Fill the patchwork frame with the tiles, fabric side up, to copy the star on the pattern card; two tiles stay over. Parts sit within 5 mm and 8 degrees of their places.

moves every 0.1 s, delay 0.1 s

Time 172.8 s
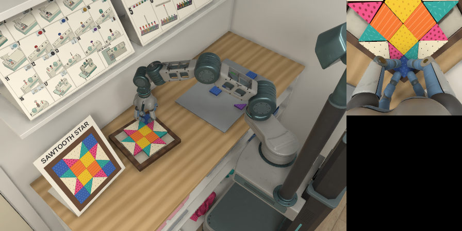C549 R465795504500600500435500576030t500476657i523500658m500525658r475500658e532706491

Ri505500500m500503500
Rr498500500
hold
hold
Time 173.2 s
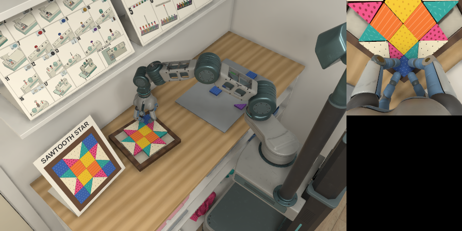C549 R465795504500600500435500576036t500473657i527500658m500527658r473500658e532706491

hold
R502495500t500496500i504500500m500504500r495500500
R504490502e506498502
R512489507500499500500t500496500
R521491513m500502500
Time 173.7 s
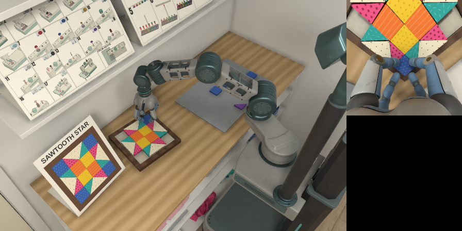C549 R466793505500600500435500576042t500470657i530500658m500530658r470500657e533706491

R533494520500499500500
R544497526500498500500
R553498532500498500500
R558499535499497499500
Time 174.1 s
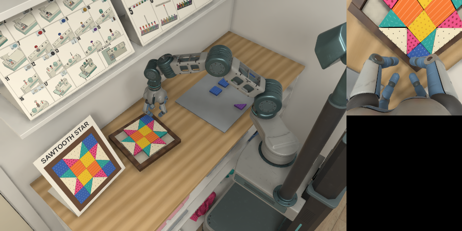C549 R479791513499600501433499574045t500468657i532500658m500532658r468500657e545699496

R561500537499497499500
R563500538500497499500e545489516
R563499538500497499500
R563499537500498500500
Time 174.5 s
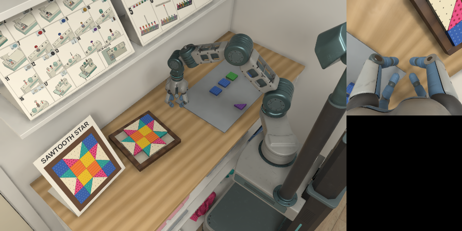C549 R505791528500600500430499571045t500468657i532500658m500532658r468500657e565692503

R562500537500498500500
R561501537500497499500
R558502535500497499500
R553504532500498499500
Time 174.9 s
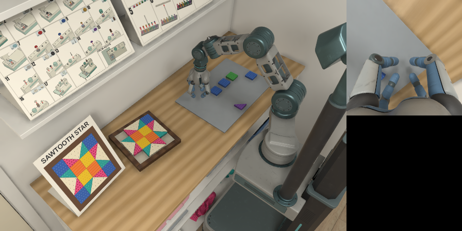C549 R532791544499600500427499568045t500468657i532500658m500532658r468500657e583688508

R544505526
R534505521500499499500e518504508
R521504513
R511503507500499500500
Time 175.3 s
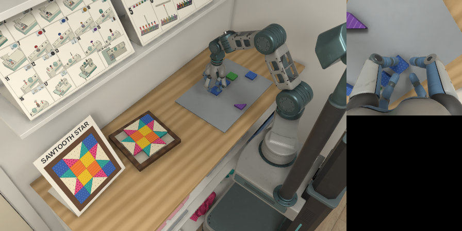C549 R552793556500600500425500566045t500468657i532500658m500532658r468500657e593688512

R504502503
hold
hold
hold
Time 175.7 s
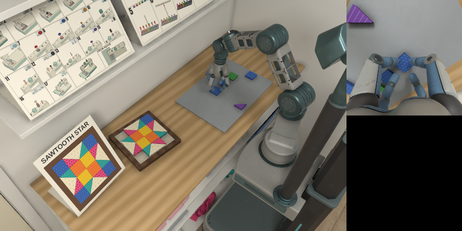C549 R555793558500600500425500566045t500468657i532500658m500532658r468500657e595688513

R499506499
R499513499
R499514499
R500509500
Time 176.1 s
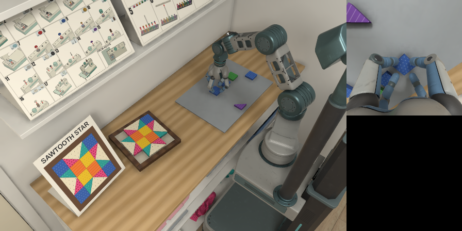C549 R555797557500600500425500566045t500468657i532500658m500532658r468500657e594689514

R500504500
hold
R500500500
hold
Rt500505500i494500500m500494500r505500500
hold
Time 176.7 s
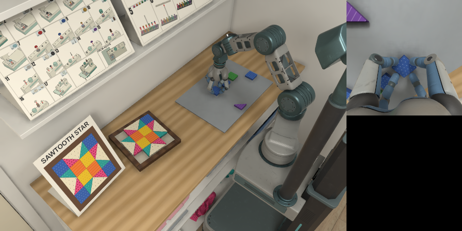C549 R555799557500600500425500566045t500468657i532500658m500532658r468500657e593690515

Rt500505500i494500500r505500500
Rt500505500i494500500m500494500r505500500
Rt500505500i494500500m500494500r505500500
Rt500505500i494500500m500494500r505500500
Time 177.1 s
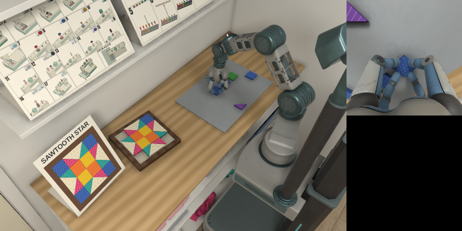C549 R555799557500600500425500566033t500474657i526500658m500526658r473500657e593690514

Rt500503500i494500500m500499500r505500500
Rt500503498i495500497m500495497r504500498
Rt500504498i494500496m500493497r506500497
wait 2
R500492500
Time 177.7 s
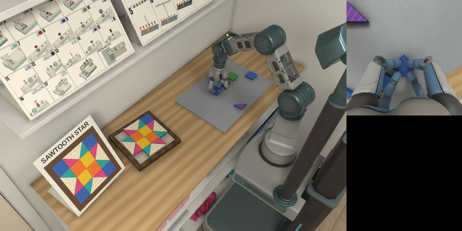C549 R555798557500600500425500566029t500476658i523500658m500524658r475500658e593690514

R499484499
R496483497500501500500
R490488493
R479494487
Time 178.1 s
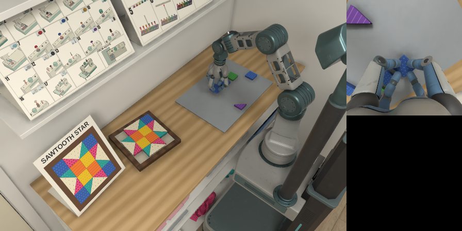C549 R554793557500600500425500566029t500476658i523500658m500524658r475500658e594688513

R468497479500501500500
R457499472
R449500466500501500500e471505489
R443500463500502500500
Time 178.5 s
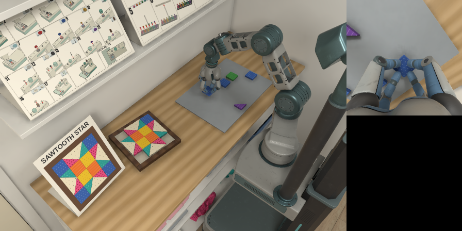C549 R541792549500600500426500567029t500476658i523500658m500524658r475500658e587687509

R441499461500502500500
R439498460500502500500
R440497460
R440495460500501501500
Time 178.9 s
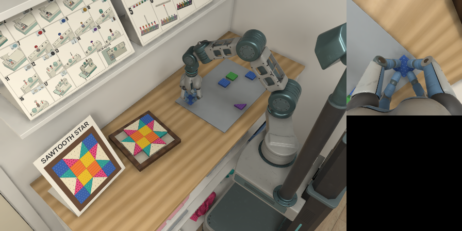C549 R516791532501600500428500569029t500476658i523500658m500524658r475500658e571690504

R440495460500502501500e461513484
R439497460500502501500e458516483
R440499460500502500500e454519482
R439500460500502500500
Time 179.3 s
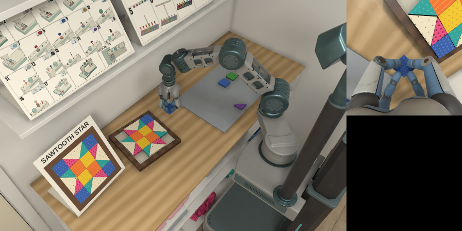C549 R490789515500600500430500571029t500476658i523500658m500524658r475500658e553695497

R440500460500502501500
R440500460
R441500461500501501500
R444501463500502501500
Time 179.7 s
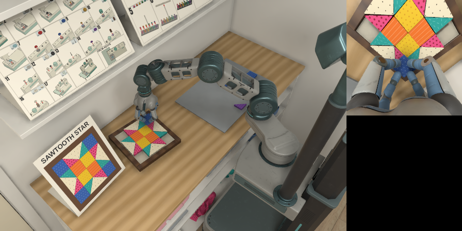C549 R463789498501600500432501573029t500476658i523500658m500524658r475500658e532705488

R449502466
R457503472501501501500
R467503478
R480502486
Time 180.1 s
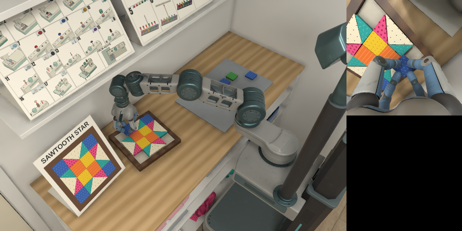C549 R441790483501600500433501575029t500476658i523500658m500524658r475500658e513717476

R489501493
hold
hold
hold
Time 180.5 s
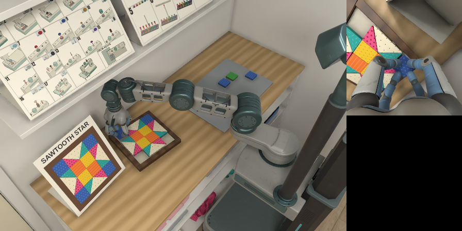C549 R436791479500600500434500575029t500476658i523500658m500524658r475500658e507723470

hold
R500500500500501500500
R500501500
R500504500
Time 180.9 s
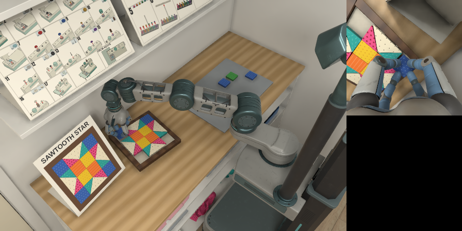C549 R436791480500600500434500575029t500476658i523500658m500524658r475500658e507722471

R499506500
R500507500
R501506500e501504502
R503504501
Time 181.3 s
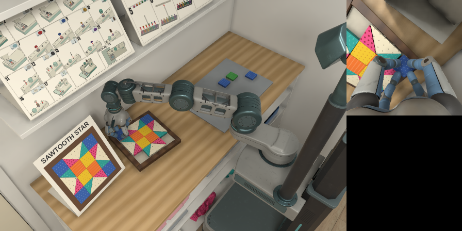C549 R435793479500600500434500575029t500476658i523500658m500524658r475500658e507723470

R503503500
R502503500
R501503499
R500502501
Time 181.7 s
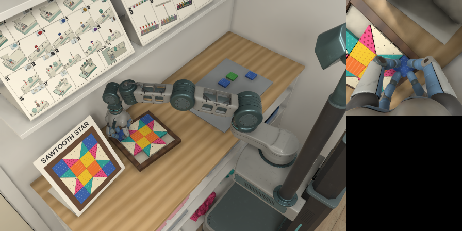C549 R436795479500600500434500575029t500476658i523500658m500524658r475500658e508724471

hold
hold
R500500500500501500500m500494497
Rt500502499i496500498m500496498r504500498
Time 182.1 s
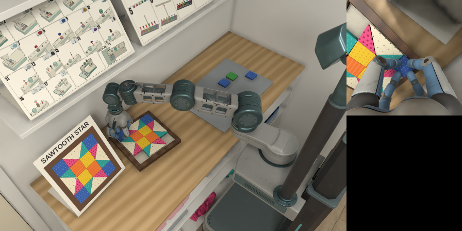C549 R436795480500600500434500575029t500476658i523500658m500524658r475500658e508724471

Rt500499499i501500499m500500499r500500499
Rt500497500i504500500m500503500r498500500
Rm500504500r497500500
Rm500504500
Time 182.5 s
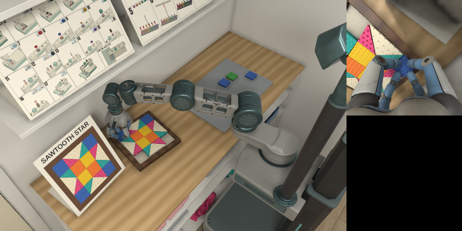C549 R436795480500600500435500576031t500475657i524500657m500524658r475500657e508724471

Rt500499500i502500500
hold
hold
hold
R501494501t500495500i504500500m500504500r496500500
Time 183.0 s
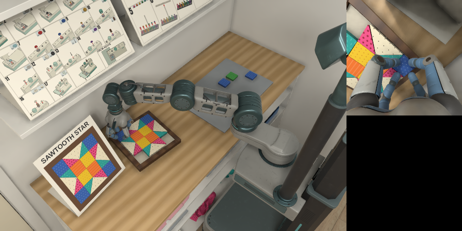C549 R436795480500600500435500576037t500472657i528500657m500528658r472500658e508724471

R504489503
R512489508500499500500
R521491515t500499500
R534494524
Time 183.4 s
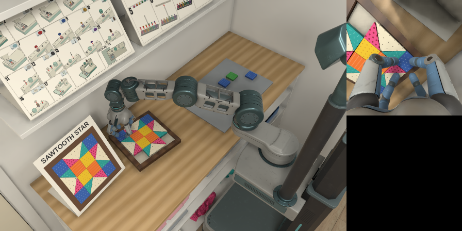C549 R440792482500600500434500575045t500468658i531500657m500532658r469500658e510720473

R544496532499499500500e538473531
R554498539499498500500e546474534
R559499542e550474532
R562499544500498499500
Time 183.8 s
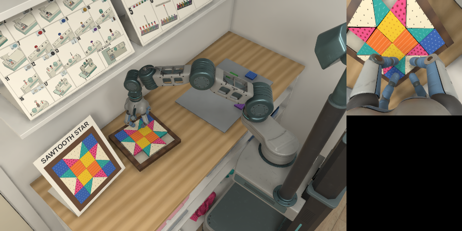C549 R460791496499600500433499574045t500468658i532500657m500532658r468500658e527709485

R563499545500498499500
R564500545499498499500
R564500545499498499500
R563500545
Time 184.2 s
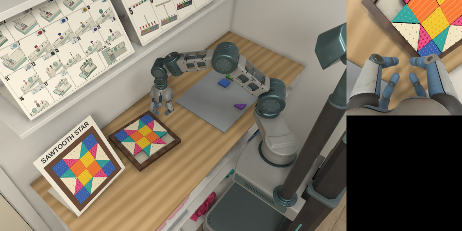C549 R487790515499600500431499572045t500468658i532500657m500532658r468500658e549698496

R563499545500498499500e546489519
R563499546
R563500546500499499500
R563500545500498499500
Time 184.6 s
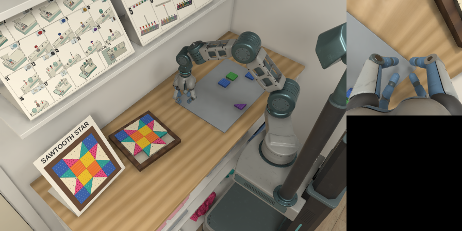C549 R515790535500600500429499570045t500468658i532500657m500532658r468500658e569692504

R563500545
R563500545500499500500
R562501545500498500500e537502516
R559502542
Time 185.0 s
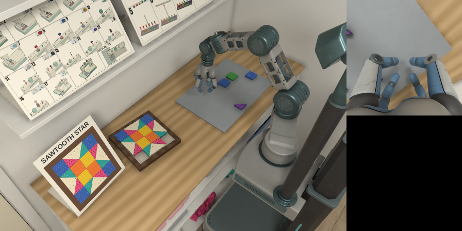C549 R542790554499600500427499568045t500468658i532500657m500532658r468500658e586689511

R554503538500499499500
R543505531500499499500
R533506524
R521504515
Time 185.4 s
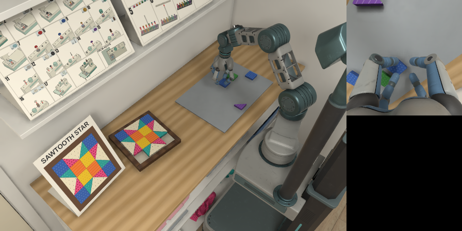C549 R563792569500600499426500567045t500468658i532500657m500532658r468500658e598690518

R511502508501499500500
R504501503
hold
hold
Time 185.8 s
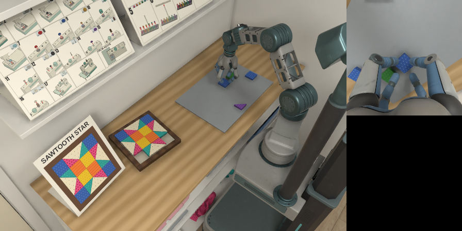C549 R568793573500600500425500566045t500468658i532500657m500532658r468500658e601691520

hold
R500507500
R500514501
R499514501
R499510500
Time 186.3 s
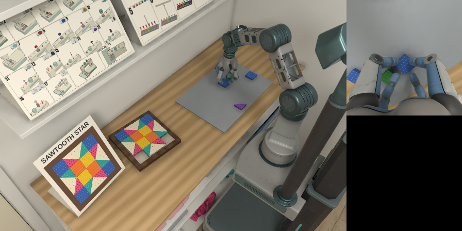C549 R568796573500600500425500566045t500468658i532500657m500532658r468500658e600693521

hold
R500501500
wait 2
Rt500505500i495500500m500495500r505500500
hold
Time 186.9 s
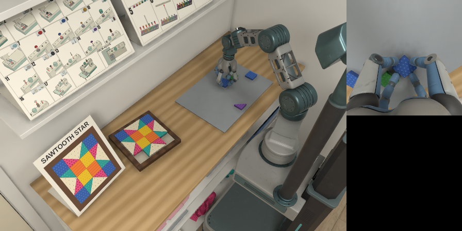C549 R568799573500600500425500566045t500468658i532500657m500532658r468500658e600694522

Rt500505500i495500500m500495500r505500500
Rt500505500i495500500m500495500r506500500
Rt500505500i495500500m500494500r506500500
Rt500505500i495500500r506500500
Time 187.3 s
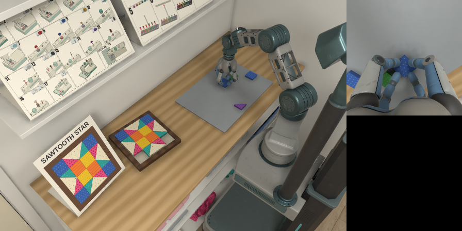C549 R568799573500600500425500566034t500474658i526500657m500527658r473500658e600694521

Rt500505500i495500500r506500500
Rt500502499i497500499m500496498r504500498
Rt500504498i494500497m500493497r507500497
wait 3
R500493500
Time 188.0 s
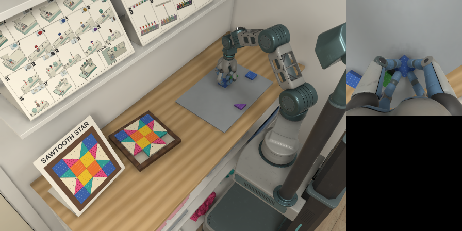C549 R568798573500600500425500566029t500477658i524500658m500525658r476500658e600694521

R499485499
R496483496
R492488490500501500500
R483493480e495496489
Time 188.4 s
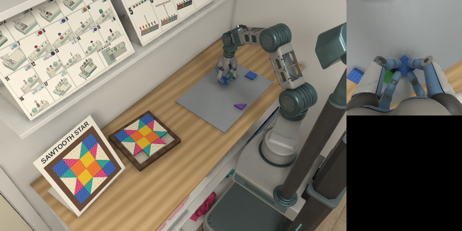C549 R567794572500600500425500566029t500477658i524500658m500525658r476500658e600691520

R475497471499501500500
R466499461
R459499453500501500500
R454499447500502500500
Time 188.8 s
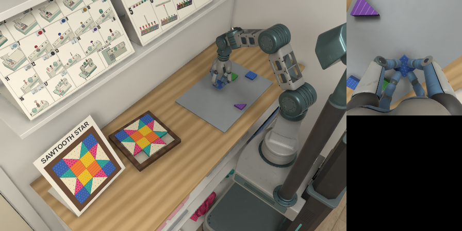C549 R557792560500600500426500567029t500477658i524500658m500525658r476500658e597688514

R453500444
R451500444499501500500e477500479
R451500443499502500500e474501480
R452498444e473499480
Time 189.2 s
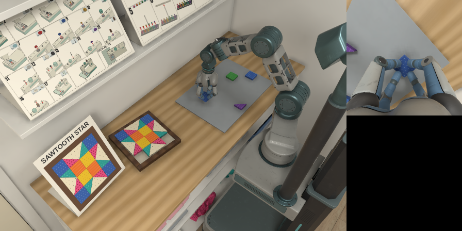C549 R536792537500600500428500569029t500477658i524500658m500525658r476500658e586686504

R451497444500501500500e471500479
R452496444500501500500e470503479
R452495443500502500500
R451496444
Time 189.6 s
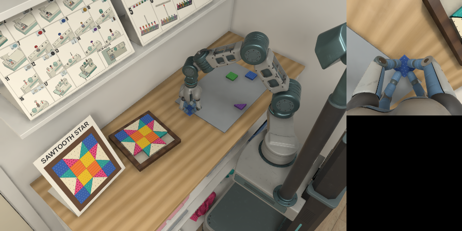C549 R515791513500600500429500571029t500477658i524500658m500525658r476500658e573686495

R451498444499501501500
R452499444499501501500
R452499444500502500500e462514475
R452500444500502500500e461518474
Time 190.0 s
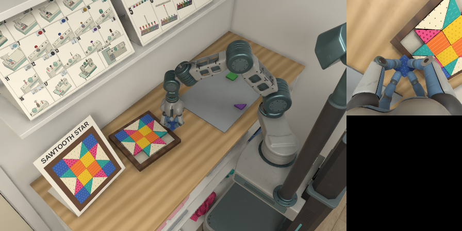C549 R494789488500600500431500573029t500477658i524500658m500525658r476500658e557689485

R452501445
R455501448500501501500
R459502452500501501500
R467502461500501501500
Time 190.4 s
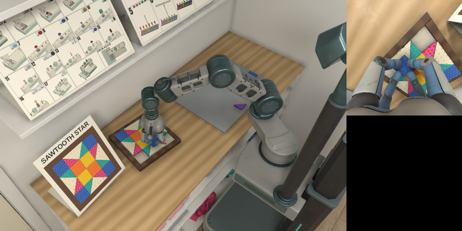C549 R474790465501600500433501574029t500477658i524500658m500525658r476500658e539697474

R474502470
R483502481
R492501490
R497500497
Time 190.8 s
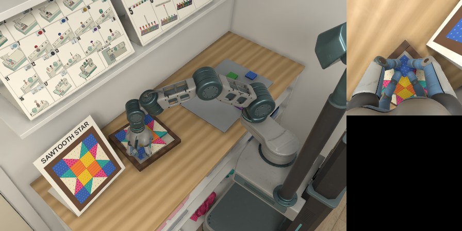C549 R462791451501600500434500575029t500477658i524500658m500525658r476500658e529703465

R499500500499501501500
hold
hold
R501503499
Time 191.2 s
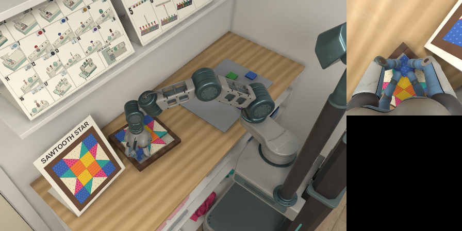C549 R461791450500600500435500576029t500477658i524500658m500525658r476500658e528703465

R502507499501500500500
R502508500
R500507500
R500505502
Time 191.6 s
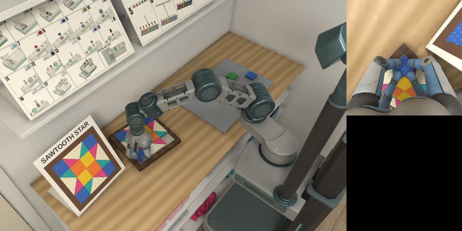C549 R462793450500600500434500576029t500477658i524500658m500525658r476500658e528704464

R501503503
R501503503
R500503501
R500502500
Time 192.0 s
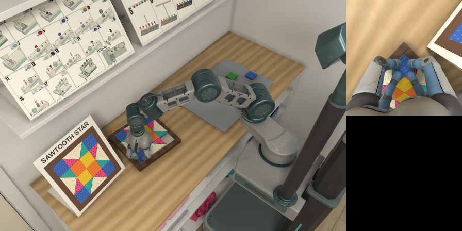C549 R462795451500600500434500576029t500477658i524500658m500525658r476500658e528704465

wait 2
R500500500
hold
Rt500502499i496500498m500496498r504500498
Rt500498499i500500499m500500499r500500499
Rt500496499i503500499m500503499r497500499
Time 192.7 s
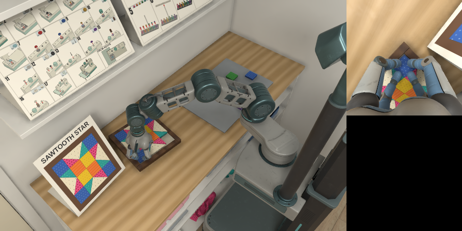C549 R462795451500600500434500576029t500477658i524500658m500525658r476500658e528704465

R500500500t500496500i504500500r496500499
hold
Rr498500500
hold
hold
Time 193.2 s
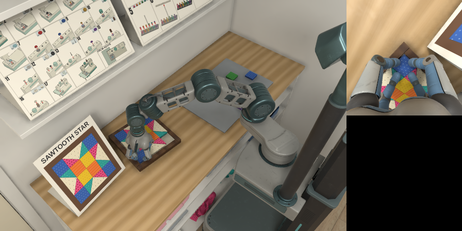C549 R462795451500600500434500576036t500473657i528500657m500528657r472500657e528704464

R501495501t500495500i504500500m500504500r496500500
R504490503e505498503
R510489510
R518491517t500499500r498500500
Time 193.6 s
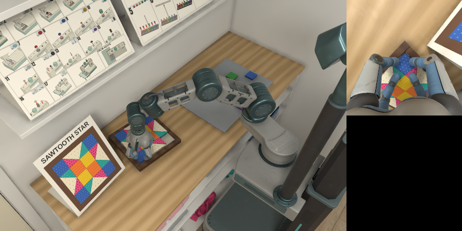C549 R463793452500600500434500575043t500468658i531500657m500531657r469500657e529704465

R528494527
R537496535500499500500
R545498543499498500500
R550499547499498499500
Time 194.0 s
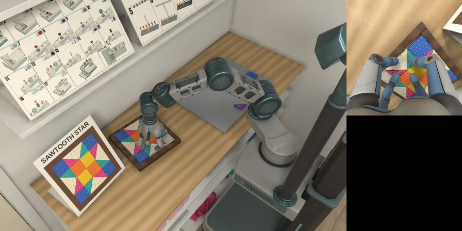C549 R476791464499600500434499575045t500468658i532500657m500532657r468500657e540697472

R552499549500499499500
R552500550500499499500e544487525
R553500551500498499500
R554500551
